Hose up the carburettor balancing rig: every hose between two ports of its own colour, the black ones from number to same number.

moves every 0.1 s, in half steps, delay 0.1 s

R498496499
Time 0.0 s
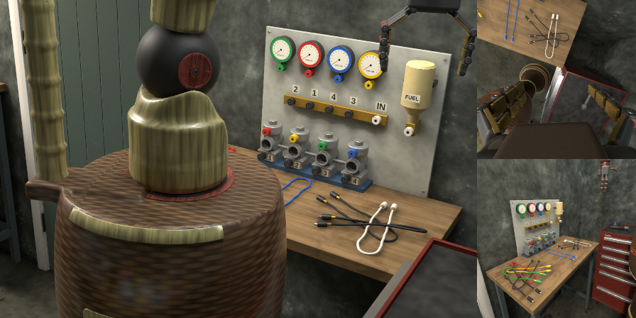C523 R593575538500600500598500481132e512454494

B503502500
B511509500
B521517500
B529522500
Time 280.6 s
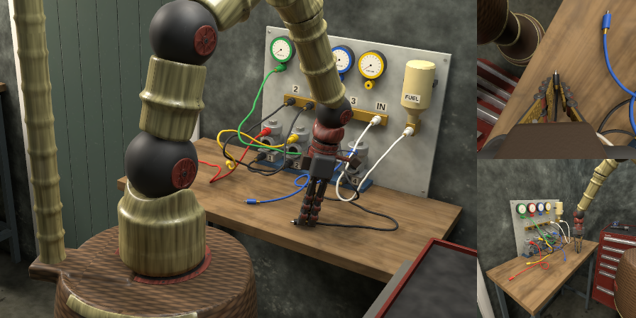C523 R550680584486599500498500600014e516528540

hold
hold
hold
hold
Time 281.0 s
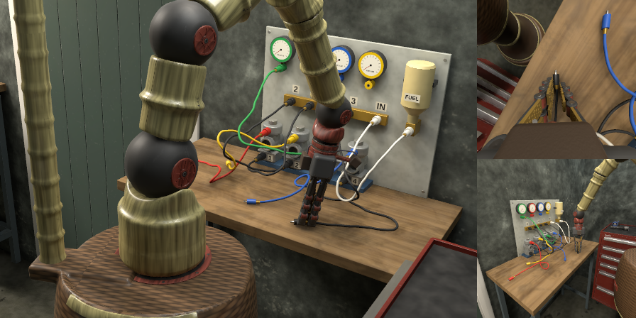C523 R550680584486599500498500600013e516528540

hold
R497476497
R493450496500502500500
R477422491499518498500
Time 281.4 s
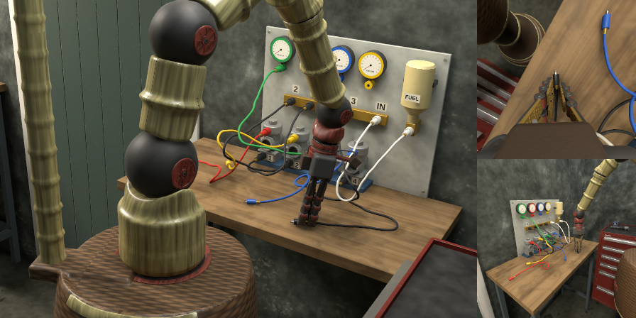C523 R550679584486599500498500600013e515527539

R454410483498536501500
R435402480498556501500
R427400480501570502500
R433400490501578502500
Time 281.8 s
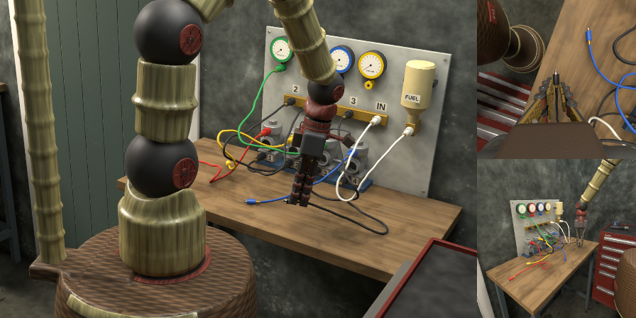C523 R543663582487599503520500598013e503516529

R446402506499580502500
R467404525499582502500
R483410539499582502500
R501416551501582502500
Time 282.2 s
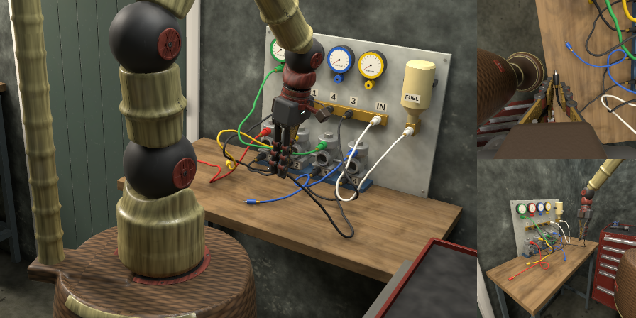C523 R532643583490599510568499573013e488507515

R512422561501582502500
R519426567502582501500
R522430571502582499500
R529438581502582499500
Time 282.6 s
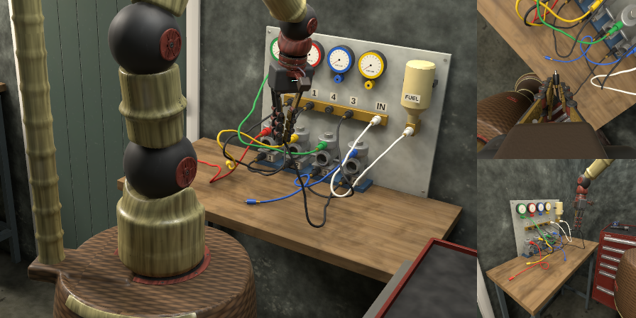C523 R533628595496599514597500525013e484504513

R537452588502580499500
R542476590502570499500
R545498586502560499500
R542516576502548499500
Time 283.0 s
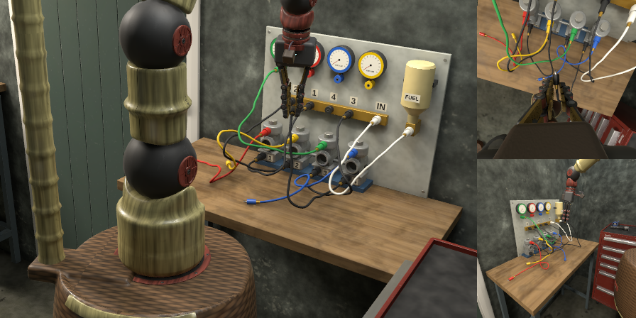C523 R540618612504599514596500472013e487505521

R542528568502536499500
R541534564501520498500
R541538564
R542536566504502499500
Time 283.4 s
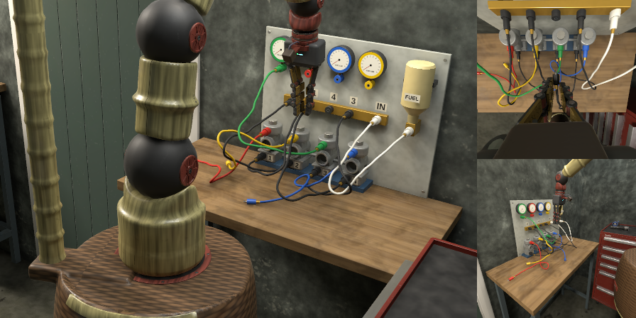C523 R549624627508599512585500448013e495511536

R541534564
R540524560
R534516551
R525504539
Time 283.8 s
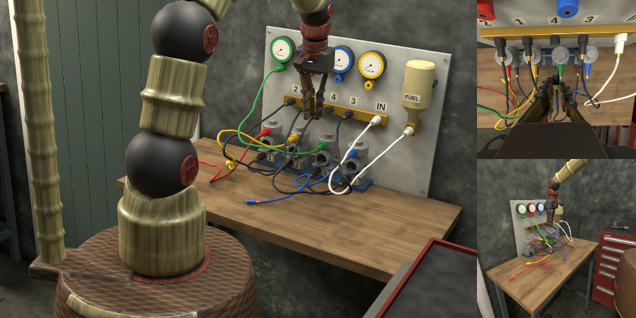C523 R558631640508599513585500447013e503519548

R517500527
R510494516
R506496509
R503494505
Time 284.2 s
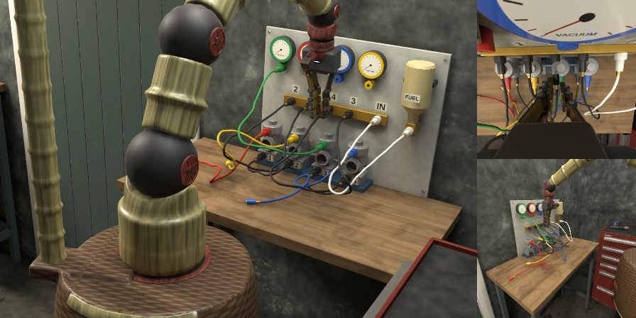C523 R562632647508599513585500447013e506524553

R501498502
R498498501
hold
hold
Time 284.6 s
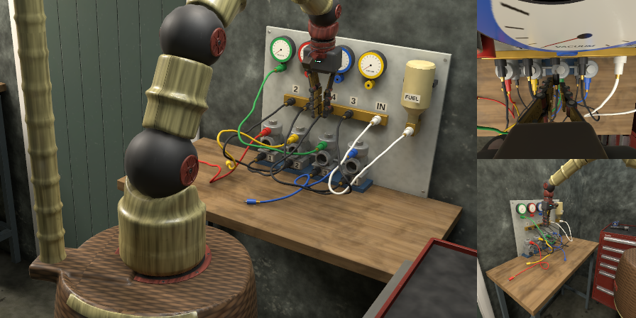C523 R563632648508599514585500447013e507524554

hold
R499496504499502498500
R503496510499506498500
R506496515
R508496514
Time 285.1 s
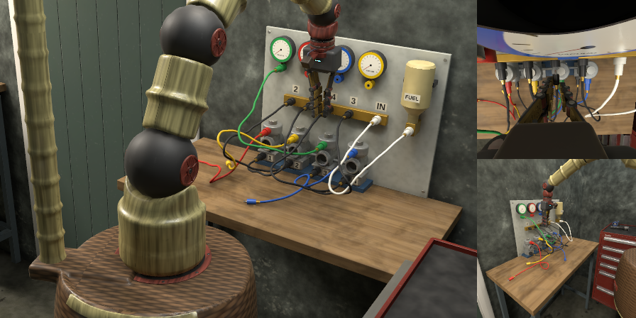C523 R564632649509599513584500446013e507525555

R508496514504500499500
R511494518505500497500
R514492523507500496500
R518490528507500496500
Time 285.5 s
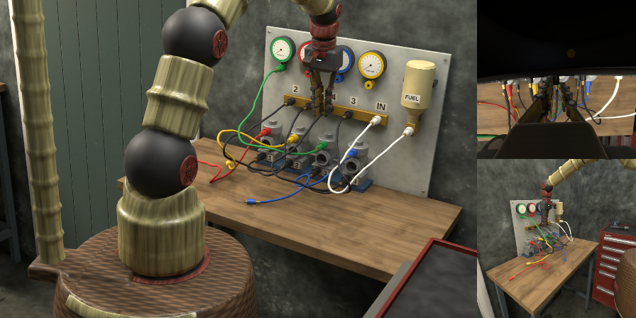C523 R565632651509599513584500445013e508527557

R518490530509500496500
R521490534
R521490532511498493500
hold
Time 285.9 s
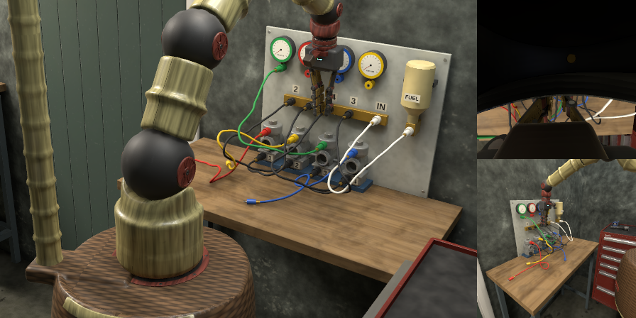C523 R565632652509599513583500445013e510529560

hold
R508492514505500497500
R501496504502500499500
R497498497502500499500
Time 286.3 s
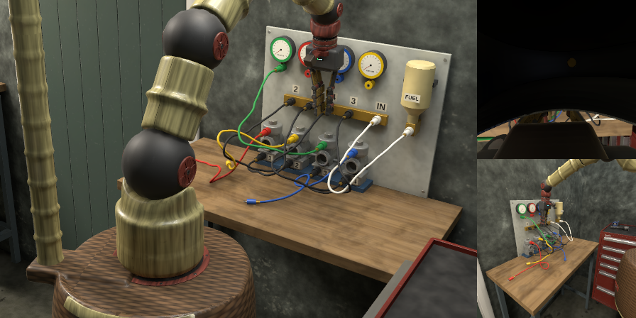C523 R566632653509599513584499445013e510529560

R494498493500500500500
R494498493
R494498493
hold
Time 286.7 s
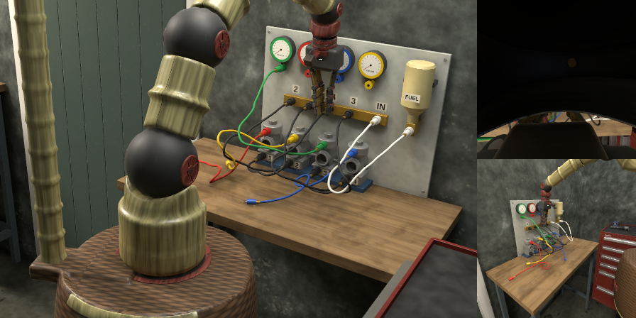C523 R566632653509599513584499445013e509527558

hold
R494498493501500502513
hold
hold
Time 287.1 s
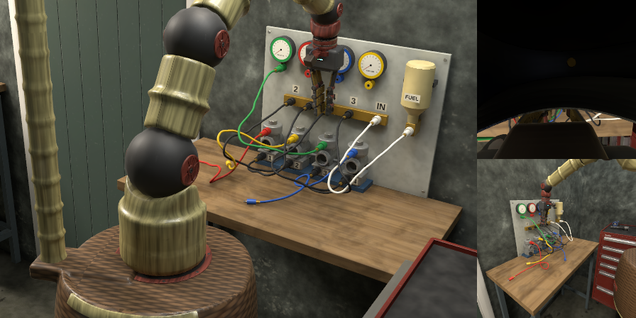C523 R566632653509599513584500445013e508527558

R494498491498500501500
hold
hold
R494486493
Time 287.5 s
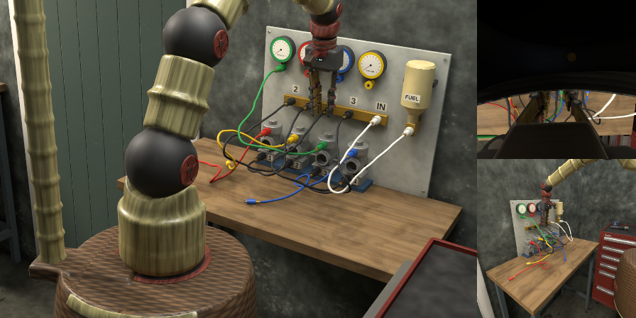C523 R565632652508599513584500445026e508527557

R485462483
R466434474500498500500
R443414465500494500500
R419408465498488501500
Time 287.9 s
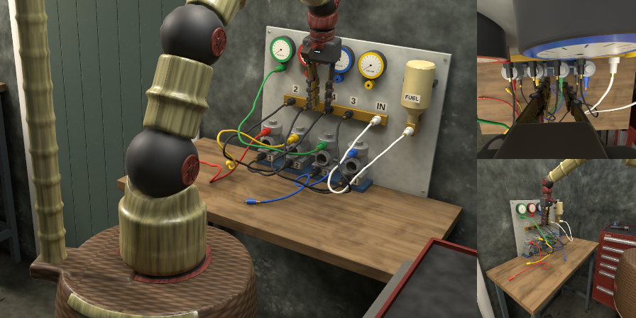C523 R561624648508599513584500446026e506523554

R400410472496484501500
R388420490497480503500
R378432507495478503500
R372450523495476503500
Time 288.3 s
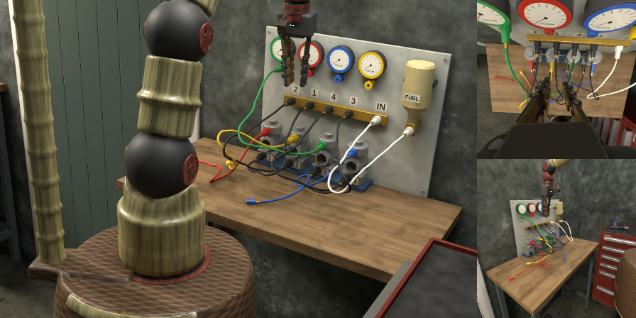C523 R541607644506599512590500456026e495513544

R368468534495476503500
R373498543495474503500
R383534551495474503500
R400572553495472503500
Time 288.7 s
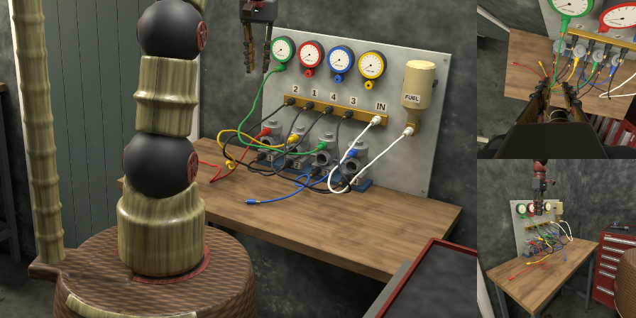C523 R516603652504599509596499472026e486512545

R418598552496472501500
R439616543496474501500
R457628532497474503500
R478634520499476502500
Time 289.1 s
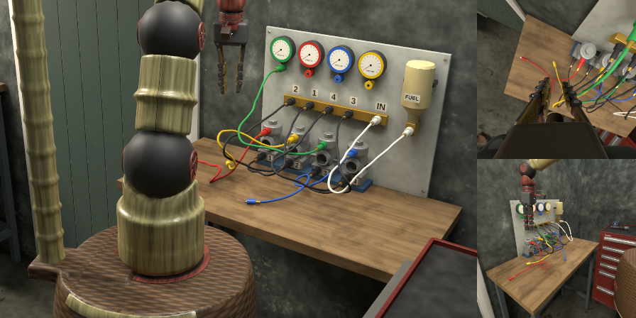C523 R500624662502600506599499490026e482519557

R498638507499478502500
R512636497498480501500
R519630493498484501500
R517610494500488500500
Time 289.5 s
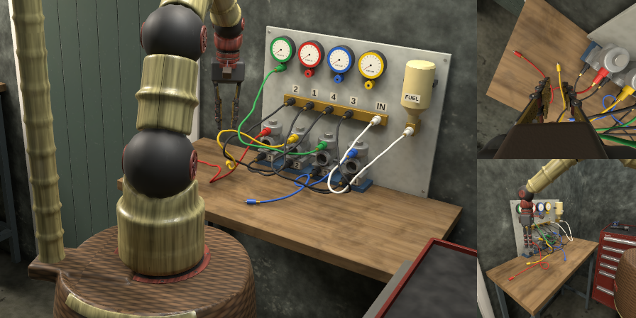C523 R499651664501600503600499505026e483530568

R511586495500492500500
R508560498
R504540501
R501524504
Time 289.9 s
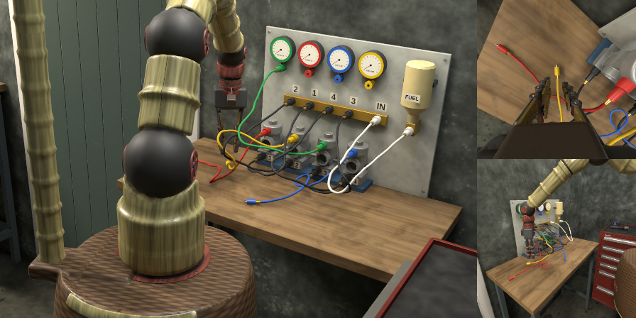C523 R501667664500600503600499510026e485538575

R501512504
hold
hold
hold
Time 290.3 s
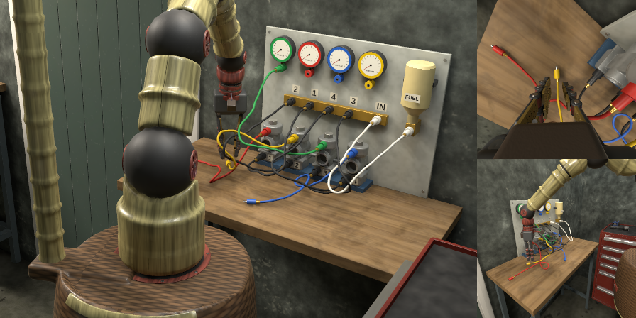C523 R501670665500600503600499510026e486540577

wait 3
R502498499
R504498499
hold
hold
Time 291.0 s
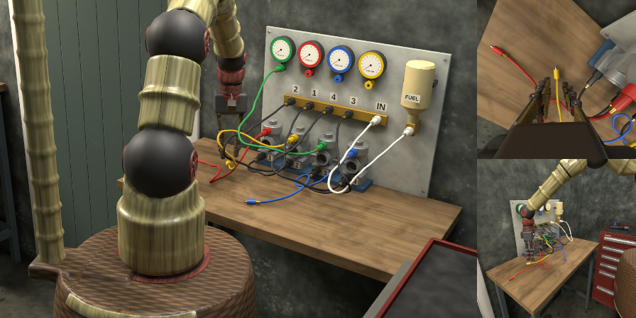C523 R501670665500600503600499510026e486541577

hold
R503520503494496502500
R504542509488492501500
R504554507488494501500
R501540504
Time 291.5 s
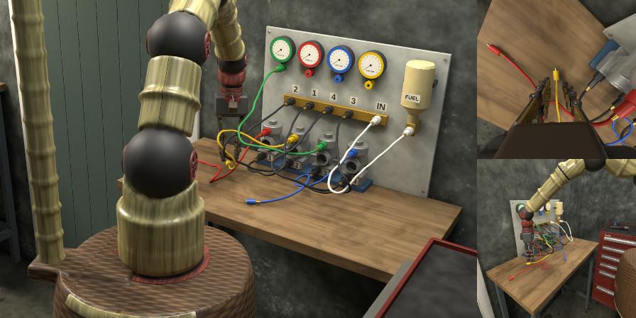C523 R502674666500600499599500512026e487545581

R501518496
hold
hold
R501496498500498500474
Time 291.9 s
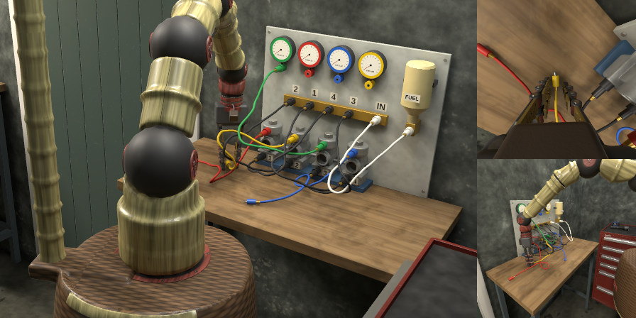C523 R502680666500600497599501513026e487549584

hold
hold
hold
hold
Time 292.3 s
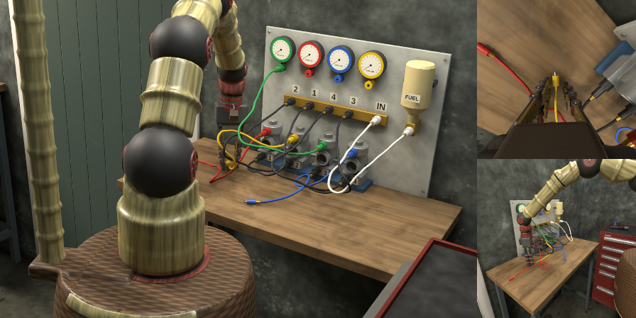C523 R502680667500600497599501514025e487549584

hold
hold
hold
hold
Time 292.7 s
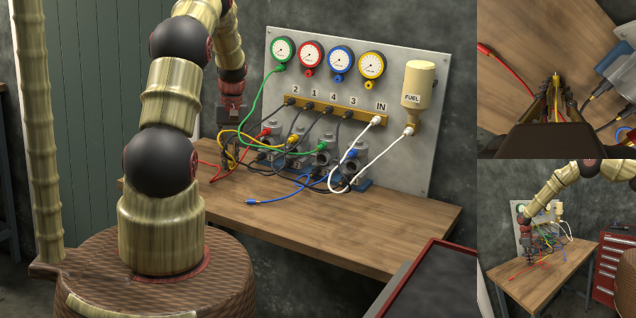C523 R502680666500600497599500514014e487549584

hold
hold
hold
R497474495
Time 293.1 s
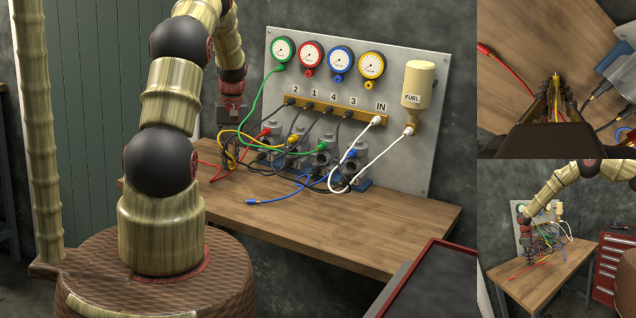C523 R502680666500600497599501514013e487549584

R485452489500502500500
R459432476500504500500
R433432455500506500500
R415438435500506500500
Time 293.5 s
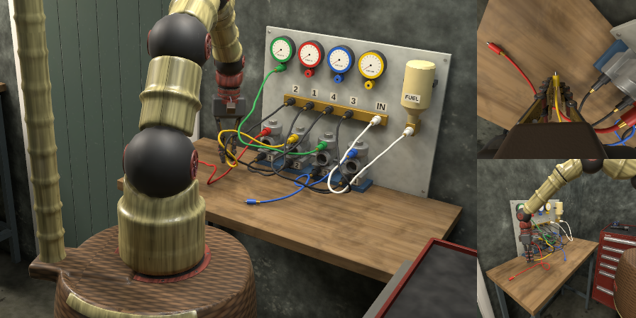C523 R498673665500600497599500513013e485544580

R413450417500508500500
R429470394501510502500
R454488378501512502500
R482506366501514502500
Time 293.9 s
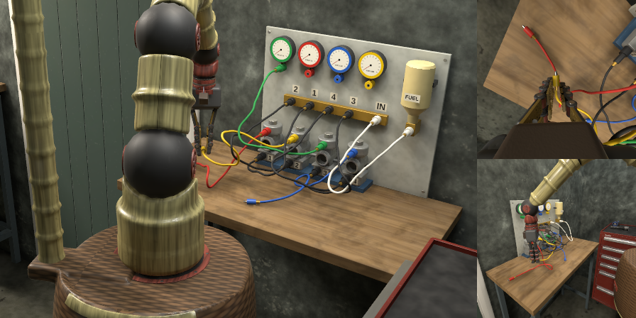C523 R482663649501600498600499507013e476529567

R504514365501514502500
R530516366501514502500
R552510375501514502500
R578502387500514500500
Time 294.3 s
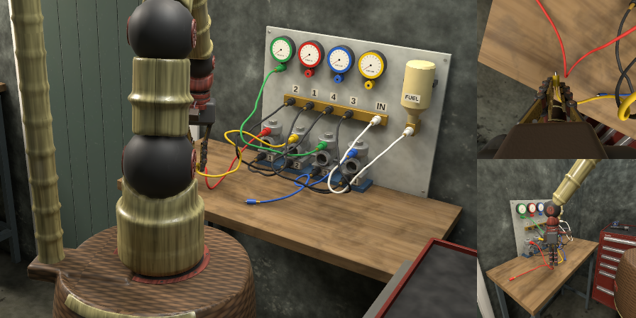C523 R480665626500600500600500499013e476520551

R597492403500516500500
R611484418501516498500
R616476431501516498500
R617460443501516498500
